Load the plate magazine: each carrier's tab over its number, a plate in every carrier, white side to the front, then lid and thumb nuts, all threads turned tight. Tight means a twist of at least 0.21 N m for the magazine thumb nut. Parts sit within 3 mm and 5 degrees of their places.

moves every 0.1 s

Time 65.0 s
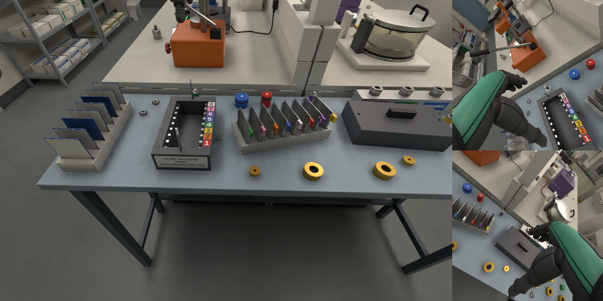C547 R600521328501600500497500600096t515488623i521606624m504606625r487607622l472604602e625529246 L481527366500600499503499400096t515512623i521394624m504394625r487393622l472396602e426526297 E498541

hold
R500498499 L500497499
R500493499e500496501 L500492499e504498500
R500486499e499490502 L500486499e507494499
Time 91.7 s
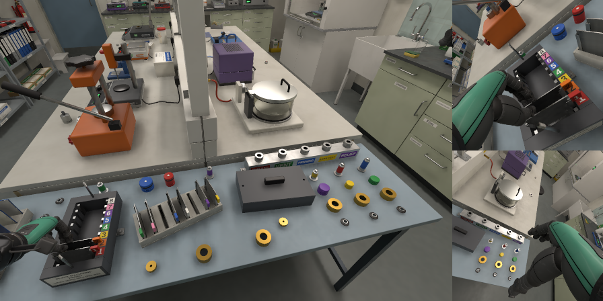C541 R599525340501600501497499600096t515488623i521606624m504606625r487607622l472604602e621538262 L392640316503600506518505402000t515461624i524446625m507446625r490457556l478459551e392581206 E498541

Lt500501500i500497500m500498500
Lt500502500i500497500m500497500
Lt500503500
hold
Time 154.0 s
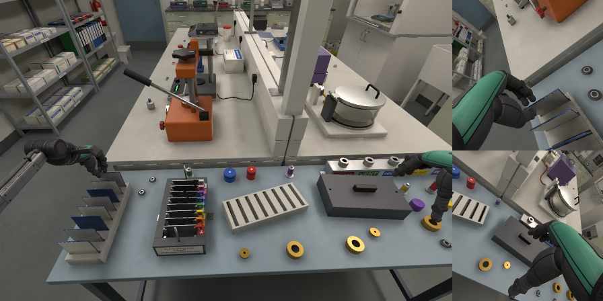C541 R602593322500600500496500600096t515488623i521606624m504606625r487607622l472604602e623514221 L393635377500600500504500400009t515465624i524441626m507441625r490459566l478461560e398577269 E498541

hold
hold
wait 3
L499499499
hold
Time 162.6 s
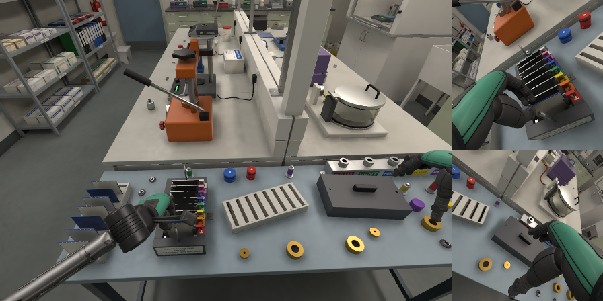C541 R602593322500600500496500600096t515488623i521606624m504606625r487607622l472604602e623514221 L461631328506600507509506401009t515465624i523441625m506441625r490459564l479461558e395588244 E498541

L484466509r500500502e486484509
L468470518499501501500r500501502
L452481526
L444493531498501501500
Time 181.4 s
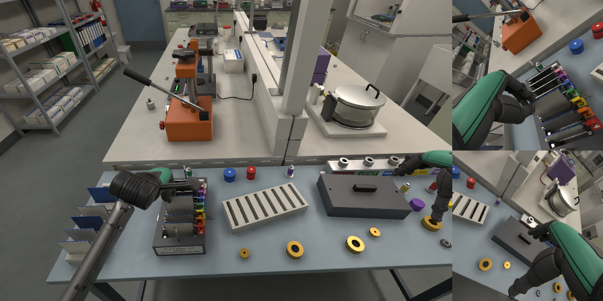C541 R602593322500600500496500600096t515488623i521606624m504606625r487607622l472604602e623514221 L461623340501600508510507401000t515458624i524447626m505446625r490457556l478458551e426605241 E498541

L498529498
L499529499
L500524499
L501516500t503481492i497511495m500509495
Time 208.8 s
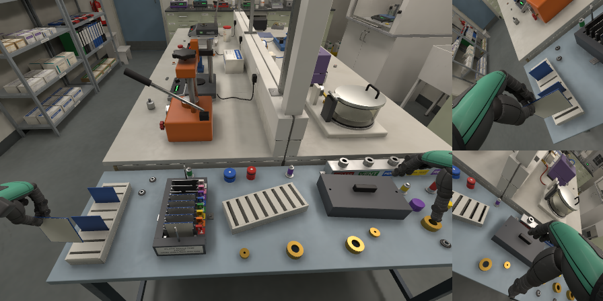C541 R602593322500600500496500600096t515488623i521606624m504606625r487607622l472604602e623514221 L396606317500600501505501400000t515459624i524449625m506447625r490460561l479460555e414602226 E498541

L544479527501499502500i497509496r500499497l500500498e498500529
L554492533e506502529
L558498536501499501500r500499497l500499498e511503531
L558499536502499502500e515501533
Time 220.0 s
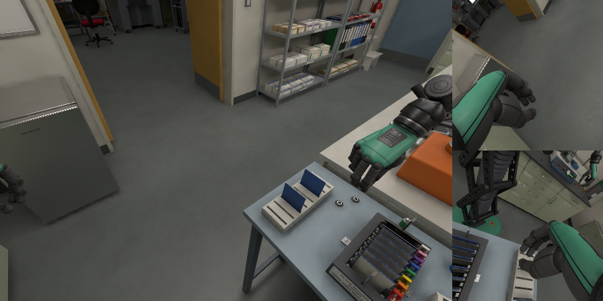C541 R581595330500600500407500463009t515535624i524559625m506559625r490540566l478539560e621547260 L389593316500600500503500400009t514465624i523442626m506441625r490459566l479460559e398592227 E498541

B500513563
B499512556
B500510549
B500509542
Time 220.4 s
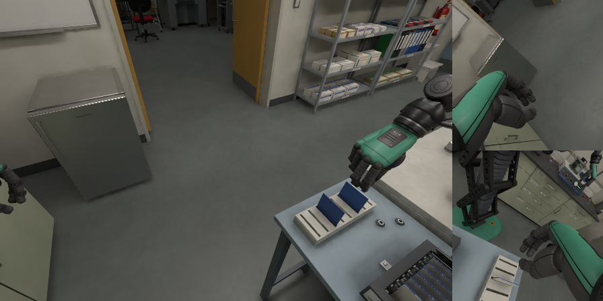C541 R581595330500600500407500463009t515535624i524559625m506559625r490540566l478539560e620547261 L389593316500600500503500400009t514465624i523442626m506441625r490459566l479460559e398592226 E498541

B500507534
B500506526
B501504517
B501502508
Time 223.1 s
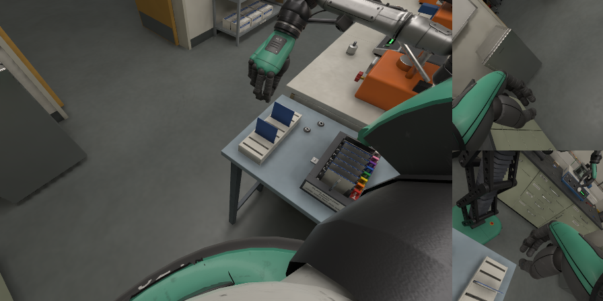C555 R527591360500600500434500425009t515535624i524559625m506559625r490540566l478539560e591542317 L361588261500600500547500412009t514465624i523442626m506441625r490459566l479460559e410587183 E471554

R502522515
R503535523
R504545529500499500500
R503549528
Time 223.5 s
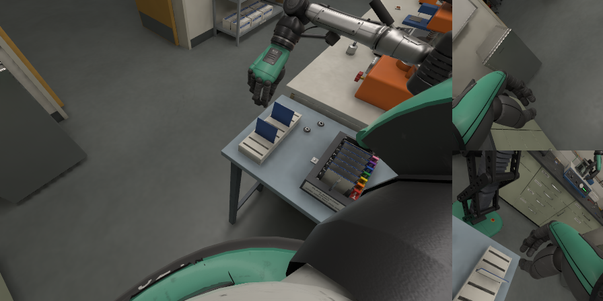C555 R528605369500600499434499425009t515535624i524559625m506559625r490540566l478539560e584548321 L361588261500600500547500412009t514465624i523442626m506441625r490459566l479460559e410587183 E471554

R502546522
R501538513
R501529506
R501516501
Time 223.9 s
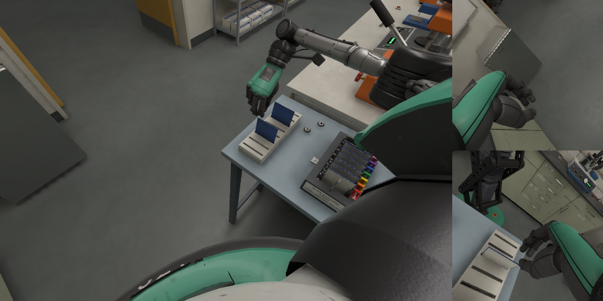C555 R529621375500600499435499424009t515535624i524559625m506559625r490540566l478539560e574554324 L361589261500600500547500412009t514465624i523442626m506441625r490459566l479460559e410587182 E471554

hold
hold
hold
hold
hold
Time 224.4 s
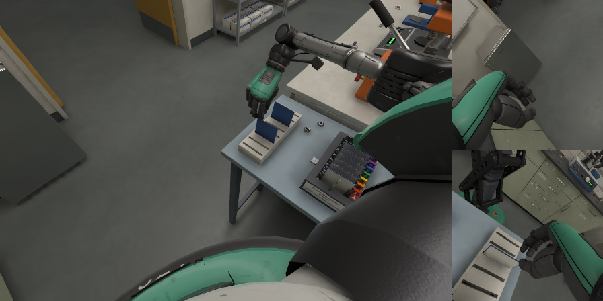C555 R530623375500600500435500424009t515535624i524559625m506559625r490540566l478539560e574555324 L361588261500600500547500412009t514465624i523442626m506441625r490459566l479460559e410587182 E471554

R500500501
hold
R499499501
hold
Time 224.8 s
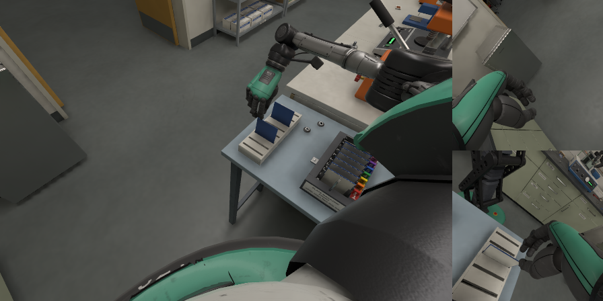C555 R529623375500600500435500424009t515535624i524559625m506559625r490540566l478539560e574555324 L361588261500600500547500412009t514465624i523442626m506441625r490459566l479460559e410587183 E471554

hold
hold
R502509500500501500500
R504517501
R503520501500501500500
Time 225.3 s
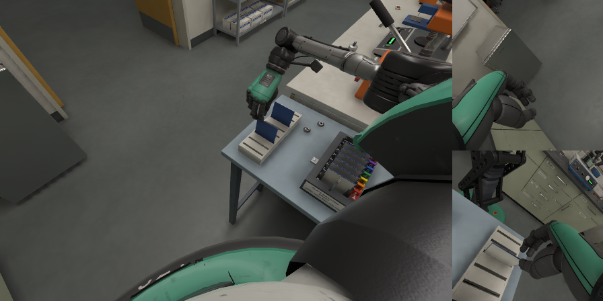C555 R530626376500600500434500425009t515535624i524559625m506559625r490540566l478539560e573556324 L361588261500600500547500412009t514465624i523442626m506441625r490459566l479460559e410587183 E471554

R501517501
R500510500
hold
R500500500
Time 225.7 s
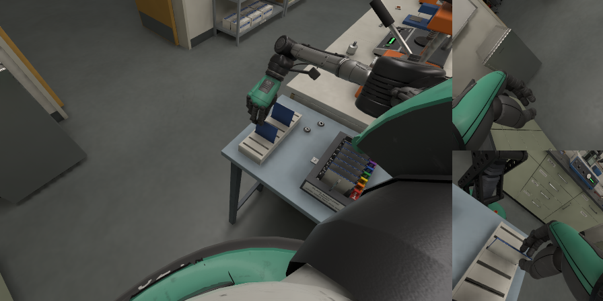C555 R530631376500600500434500425009t515535624i524559625m506559625r490540566l478539560e571558324 L361589261500600500547500412009t514465624i523442626m506441625r490459566l479460559e410587182 E471554

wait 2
Rt500503500i500499500m500498500
Rt500506500i500497500m500496500
Rm500496500
Rt500505500i500496500m500496500
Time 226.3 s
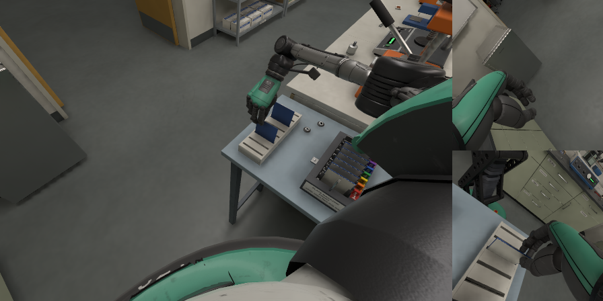C555 R530631376500600500434500425002t515539625i524557625m506555625r490540566l478539560e571558324 L361588261500600500547500412009t514465624i523442626m506441625r490459566l479460559e410587183 E471554

Rt500504500i500496500m500496500
Rt500501500m500501500
Ri500497500
Rt501509497i499498499m500496498r500500499l501500499
Rt502517494i498495498m500492497r500500497l501500497
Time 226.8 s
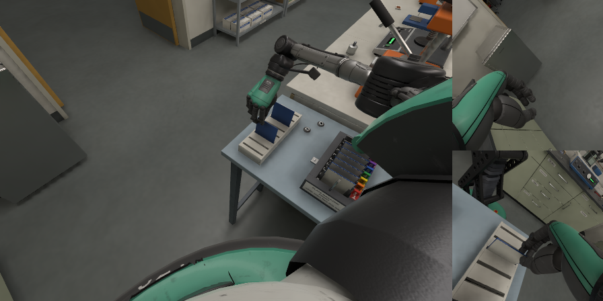C555 R531631376500600500434500425000t515540625i524554626m506555625r490540566l478539560e571558324 L361588261500600500547500412009t514465624i523442626m506441625r490459566l479460559e410587183 E471554

Rt503522491i497492496m499490495
Ri498491496m499490495r500500497l501500497
Rt502520492r500500497l501500497
Re498507497
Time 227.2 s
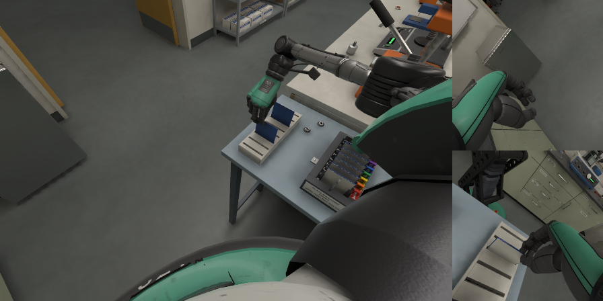C555 R531631376500600500434500425000t515542624i524554625m506554625r490540561l479539555e571558324 L361588261500600500547500412009t514465624i523442626m506441625r490459566l479460559e410587183 E471554

Rr500500497l500500498e497513495
Rr500500497l500500498e496514494
Re495514495
Rr500501498l500501498e494513495
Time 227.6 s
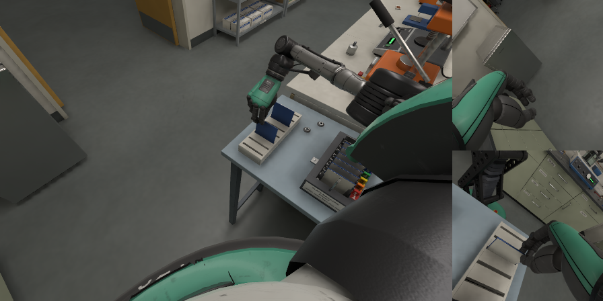C555 R530631376500600500434500425000t515542624i524554625m506554625r490540559l479540553e569563322 L361589261500600500547500412009t514465624i523442626m506441625r490459566l479460559e410587183 E471554

R500501499e493513495
Re492513495
R501500500500500500500r499501499l500501499e491513495
R500500500e490513495
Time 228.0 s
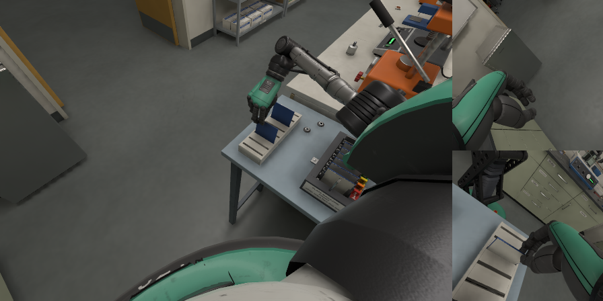C555 R531631376500600500434500425000t515542624i524554625m506554625r490541557l478541552e566569320 L361589261500600500547500412009t514465624i523442626m506441625r490459566l479460559e410587183 E471554

R500493499
R500481500r500501499l500501499
R501466501
R501454500e516485504
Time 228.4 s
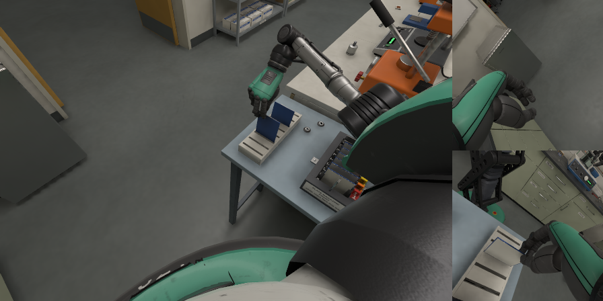C555 R530621376500600500434500425000t515542624i524554625m506554625r490542556l478542551e567570319 L361588261500600500547500412009t514465624i523442626m506441625r490459566l479460559e410587182 E471554

R501446500500503500500e524476506
R501442499500508500500e525476504
R505449498499516500500e526484497
R511463495499524500500
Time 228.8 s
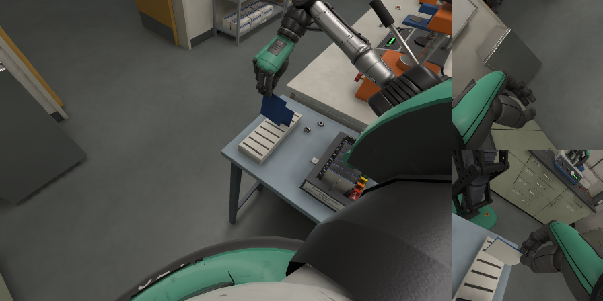C555 R532599375500600501422500437000t515542624i524554625m506554625r490542556l478542551e577561319 L361589261500600500547500412009t514465624i523442626m506441625r490459566l479460559e410587183 E471554

R519480492499529500500
R526492490499531500500
R527499490499529500500
R522500491500524500500
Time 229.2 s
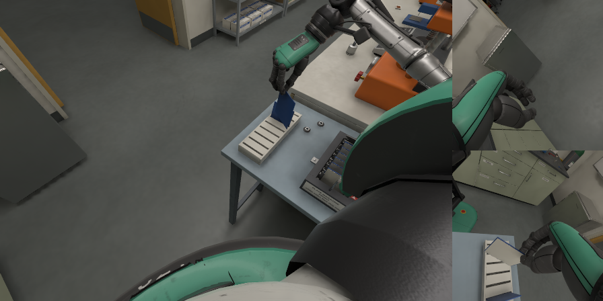C555 R541596371500600500403500475000t515542624i524554625m506554625r490542556l478542551e594558308 L361588261500600500547500412009t514465624i523442626m506441625r490459566l479460559e410587183 E471554

R519500492500520500500
R517501493500519500500e528475476
R516501493499518500500
R516501493499517500500
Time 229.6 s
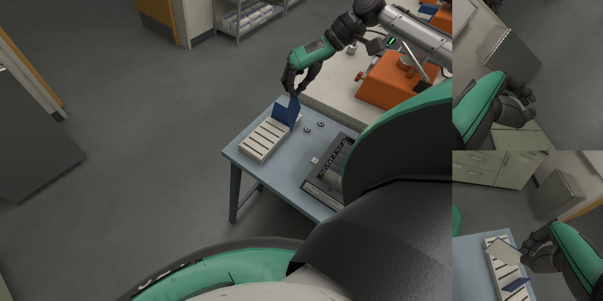C555 R548595368500600500400500501000t515542624i524554625m506554625r490542556l478542551e606550298 L361589261500600500547500412009t514465624i523442626m506441625r490459566l479460559e410587183 E471554

R518501492499518500500
R523501491500522500500
R527501489500527499500
R530501488499531499500
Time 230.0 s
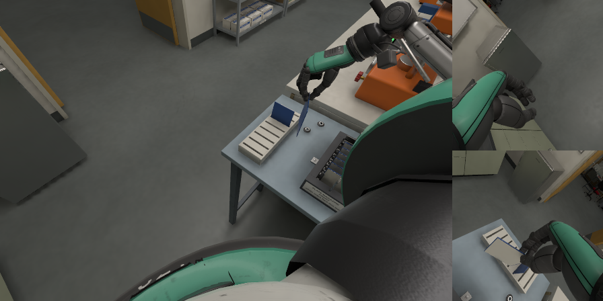C555 R557596364500600500406500535000t515542624i524554625m506554625r490542556l478542551e609560284 L361589261500600500547500412009t514465624i523442626m506441625r490459566l479460559e410587182 E471554

R530500488499532499500
R529500488500531499500
R528500488500531498500
R528500488500531498500
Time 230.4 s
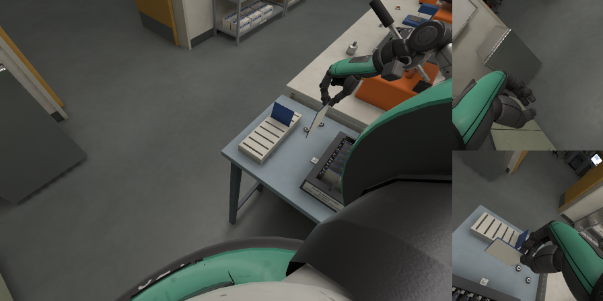C555 R569596359500600500432500573000t515542624i524554625m506554625r490542556l478542551e608568267 L361589261500600500547500412009t514465624i523442626m506441625r490459566l479460559e410587183 E471554

R528500488501531498500
R528500488501531497500
R527500488501531497500
R527501488501531497500
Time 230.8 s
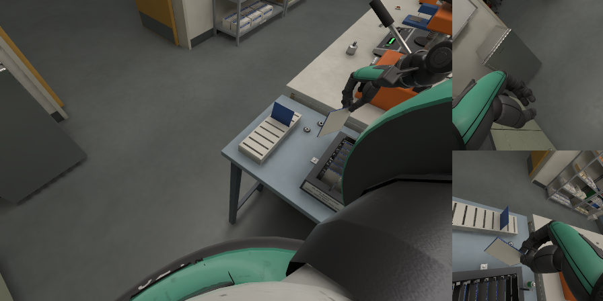C555 R581595354504600502470499596000t515542624i524554625m506554625r490542556l478542551e605573254 L361589261500600500547500412009t514465624i523442626m506441625r490459566l479460559e410587183 E471554

R528501488501531498500
R528500488500531498500
R527500488500531497500
R527501488501531497500
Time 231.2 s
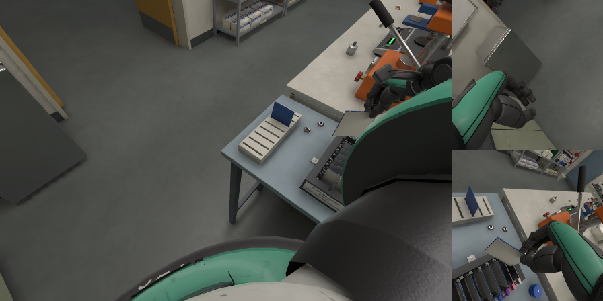C555 R593596349507600501515498599000t515542624i524554625m506554625r490542556l478542551e602576246 L361589261500600500547500412009t514465624i523442626m506441625r490459566l479460559e410587183 E471554

R527502488501531497500
R524505490501530497500
R520510492500529498500
R514517494500525499500
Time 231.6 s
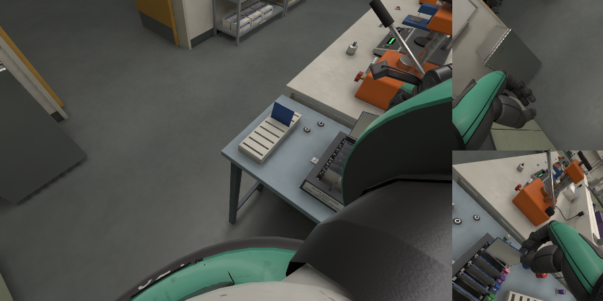C555 R603598345510600499555495583000t515542624i524554625m506554625r490542556l478542551e598579244 L361589261500600500547500412009t514465624i523442626m506441625r490459566l479460559e410587183 E471554

R508523497499518499500
R503518498499510499500
R501508499
Rt502519492m499489495r500501500
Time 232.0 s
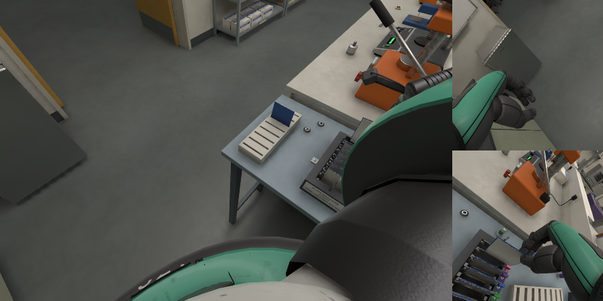C555 R605604344510599497565495576000t515542624i524554625m506554625r490542556l478542551e596581245 L361589261500600500547500412009t514465624i523442626m506441625r490459566l479460559e410587182 E471554

hold
R499500501
R499502502
R499504503499499501500
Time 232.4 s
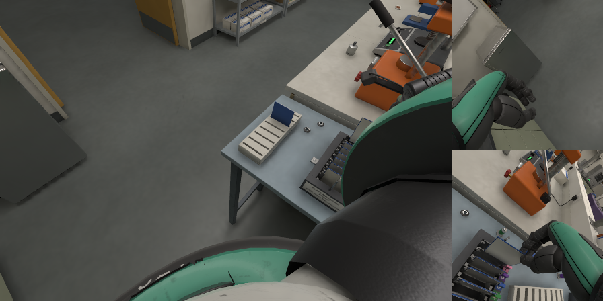C555 R605605344510599497565495576000t515542624i524554625m507554625r490543556l478542551e596581245 L361589261500600500547500412009t514465624i523442626m506441625r490459566l479460559e410587183 E471554

R498505503
R498505503499499501500
R499503502
hold
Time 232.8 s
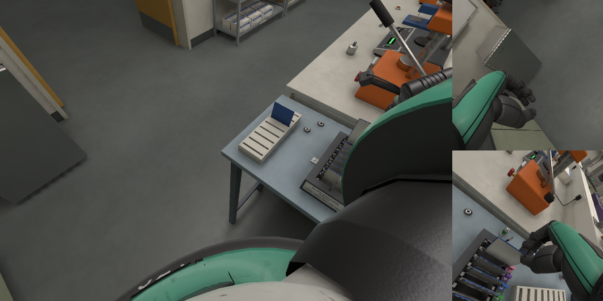C555 R604607345509600496564497577000t515542624i524554625m507554625r490543556l478542551e596582246 L361589261500600500547500412009t514465624i523442626m506441625r490459566l479460559e410587183 E471554

R500502501
R500505501
R501505502500501500500
R503504503500502500500
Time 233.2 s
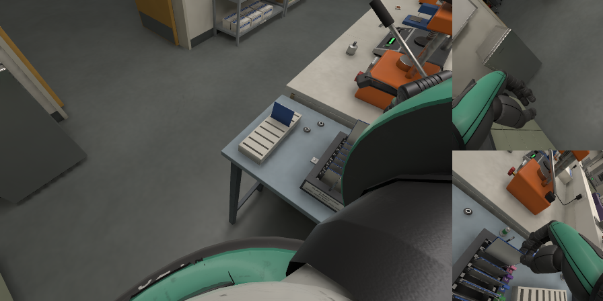C555 R604608346509599496565497576000t515542624i524554625m507554625r490543556l478542551e596582246 L361589261500600500547500412009t514465624i523442626m506441625r490459566l479460559e410587183 E471554

R503504503500502500500
R501505502
R498504503500499500500
R496502504500498500500
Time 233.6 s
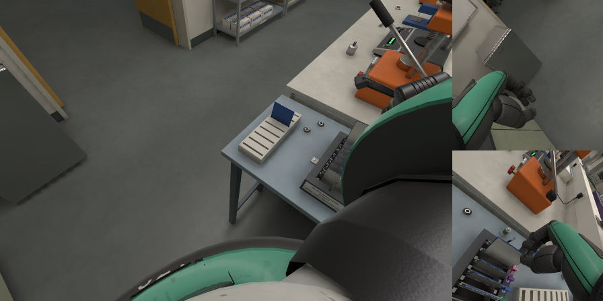C555 R605610347509599495565498576000t515542624i524554625m507554625r490543556l478542551e596582247 L361589261500600500547500412009t514465624i523442626m506441625r490459566l479460559e410587183 E471554

R497503503500497501500
R500506500501498502500
R504508496503499503500
R506507493504501504500
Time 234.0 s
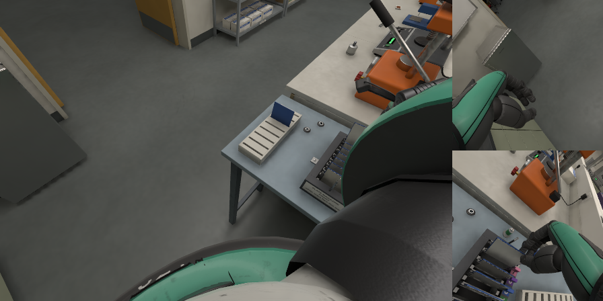C555 R605613347506600498563498577000t515542624i524554625m507553625r490543556l478542551e595583246 L361589261500600500547500412009t514465624i523442626m506441625r490459566l479460559e410587182 E471554

R504505494503501504500
R502501497i498492497m499489494
hold
hold
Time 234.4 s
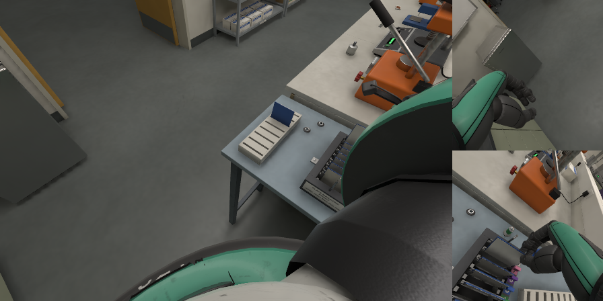C555 R606613346503600500564498577000t515542624i524554625m508553625r490543556l478542551e593583243 L361589261500600500547500412009t514465624i523442626m506441625r490459566l479460559e410587183 E471554

R500511499501500500500
R500522497502500500500e495501489
R500529497502500500500t501519492m497488493
R500529499
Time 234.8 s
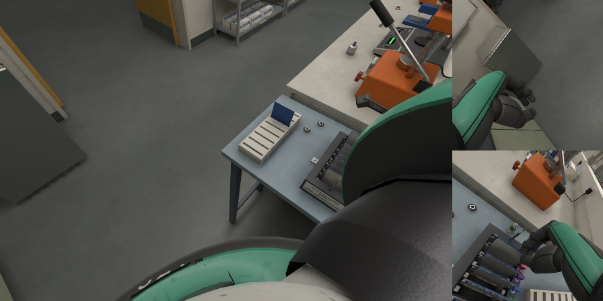C555 R606623345503600502564496577000t515542624i524554625m506553625r490543556l478542551e591584240 L361588261500600500547500412009t514465624i523442626m506441625r490459566l479460559e410587183 E471554

R500523501
R500515501t502519492m499489494
R500507500
hold
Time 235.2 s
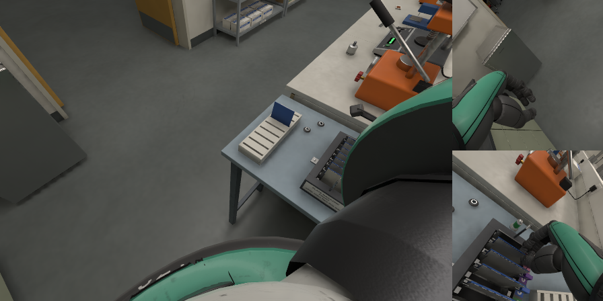C555 R606628345503600502564496577000t514542624i523554625m504553625r490543556l478542551e589585239 L361588261500600500547500412009t514465624i523442626m506441625r490459566l479460559e410587182 E471554

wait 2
Rt501510497i499496499m501495498
R501500501t500500501i500499500m500499500
Rt500499500i500501500m500501500
Rt500499500i500502500m499502500
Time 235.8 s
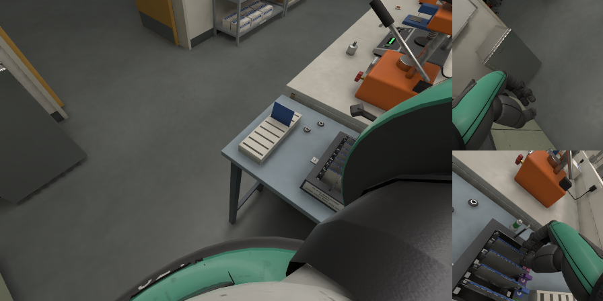C555 R606628345503600502564496577000t514540625i523555625m504554625r490543556l478542551e589585239 L361588261500600500547500412009t514465624i523442626m506441625r490459566l479460559e410587183 E471554

Rt500499499i500503500m499502500
Rt500498499i500503499m499503499
Rt500497499m500503499
Rt500496500i500501500m501502500r500499502l500499501
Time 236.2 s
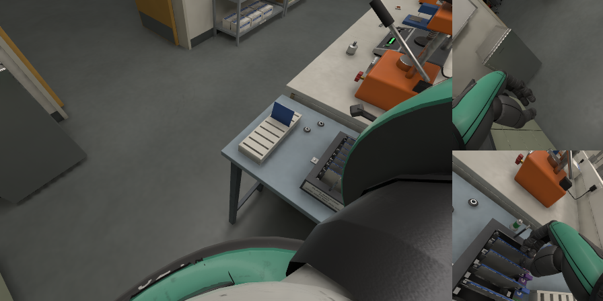C555 R606628345503600502564496577005t514537624i523558624m504558625r490543556l478542551e589585239 L361588261500600500547500412009t514465624i523442626m506441625r490459566l479460559e410587183 E471554

Rt501497500m502501501r500497503l500498504
Ri500500501r500497504l501497504
R500498500r500499506l501499505
R500496500i500501500m501500500
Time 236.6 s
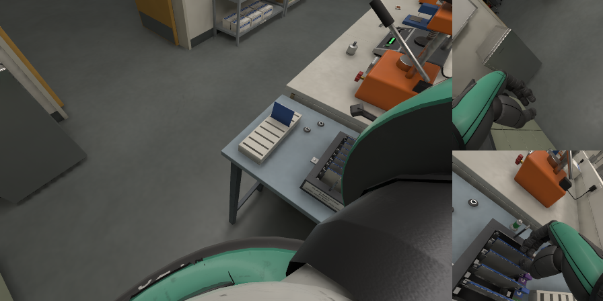C555 R606628345503600502564496577008t515535624i523558625m505558626r490540562l478539556e589585239 L361588261500600500547500412009t514465624i523442626m506441625r490459566l479460559e410587183 E471554

R500488500r500499503l500500503
R500475500r500500502
R498460500500499500500r500500502l500500502e511492504
R495449500500498500500e514490507
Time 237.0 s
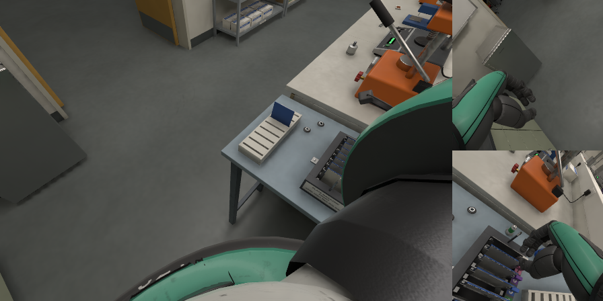C555 R605616345503600502563496577008t515535624i523559625m506558626r490540565l478539559e592584240 L361588261500600500547500412009t514465624i523442626m506441625r490459566l479460559e410587183 E471554

R491454501500490500500l501500501
R488471501499479500500r500500501
R486486501499471500500
R484492502499468501500
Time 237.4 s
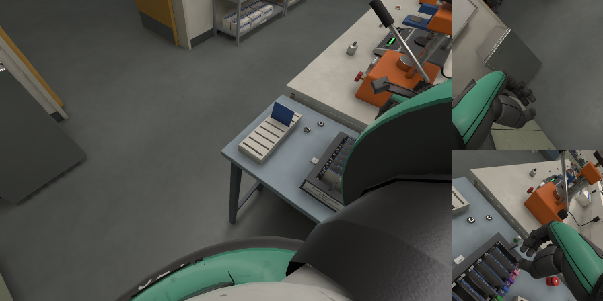C555 R600605345503600502536497593008t515535624i523559625m506558626r490540566l479539559e597579240 L361589261500600500547500412009t514465624i523442626m506441625r490459566l479460559e410587183 E471554

R483493502499468501500
R482493503500468501500
R481494503500468501500e504498505
R480494502499468501500e503501510
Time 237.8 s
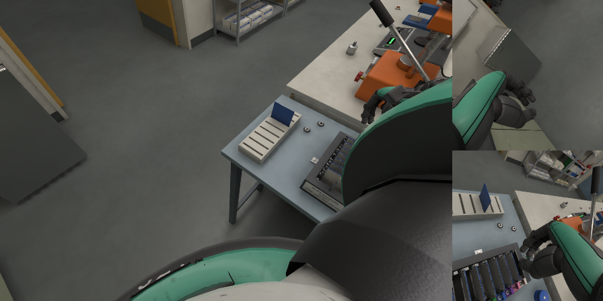C555 R592602346502600502491499600008t515535624i523559625m506558626r490540566l479539559e600574240 L361589261500600500547500412009t514465624i523442626m506441625r490459566l479460559e410587183 E471554

R480494502499468501500
R480493503499468501500
R479493503500468501500
R477493503500468501500
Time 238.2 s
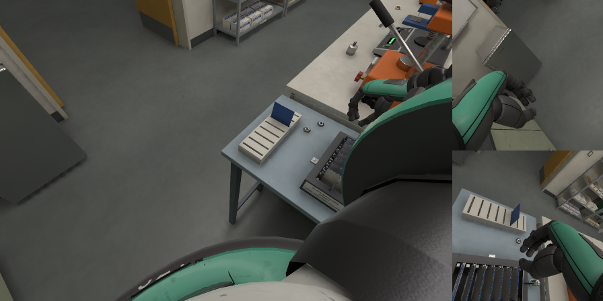C555 R583599348501600501447499585008t515535624i523559625m506558626r490540566l479539559e604572246 L361589261500600500547500412009t514465624i523442626m506441625r490459566l479460559e410587183 E471554

R478493502499469501500
R480493502499469501500
R482494502500468501500
R483495502501468500500
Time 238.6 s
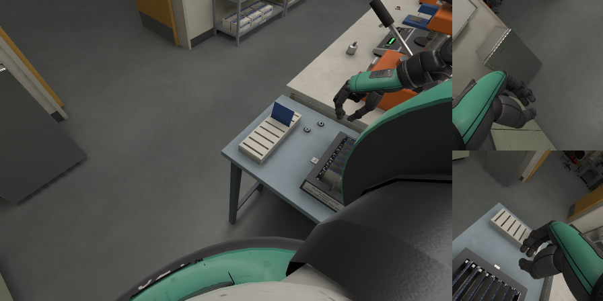C555 R575597348500600500415500552008t515535624i523559625m506558626r490540566l479539559e608569257 L361589261500600500547500412009t514465624i523442626m506441625r490459566l479460559e410587183 E471554

R483495502501468500500
R483494502500468501500e507485531
R483494502500469501500
R482494502500469500500
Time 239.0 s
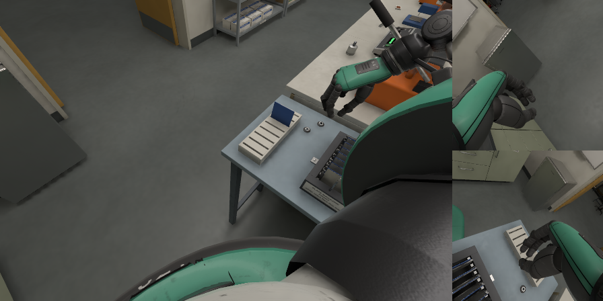C555 R568595349500600500400500509008t515535624i523559625m506558626r490540566l479539559e611563269 L361589261500600500547500412009t514465624i523442626m506441625r490459566l479460559e410587183 E471554

R482494502500469500500e504476534
R481493502500468500500e503472535
R481494502500468500500e500471535
R481494502500469501500e497469536
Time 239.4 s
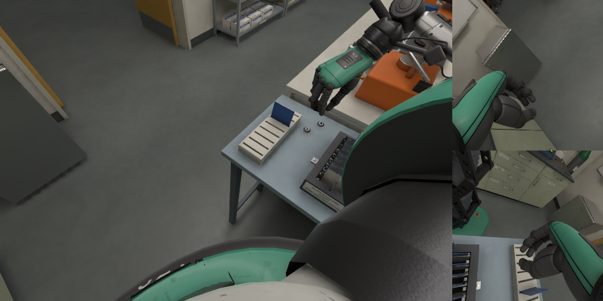C555 R560593350501600500407500463008t515535624i523559625m506558626r490540566l479539559e612553284 L361589261500600500547500412009t514465624i523442626m506441625r490459566l479460559e410587183 E471554

R483494502500472501500
R486495502500478501500
R491496501500486500500
R496499500500494500500
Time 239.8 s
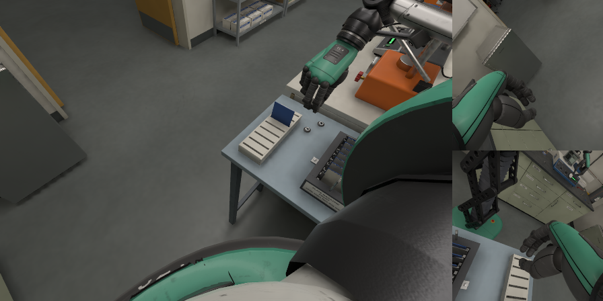C555 R555591350501600500421500439008t515535624i523559625m506558626r490540566l479539559e610541295 L361588261500600500547500412009t514465624i523442626m506441625r490459566l479460559e410587182 E471554

hold
hold
hold
B500498505
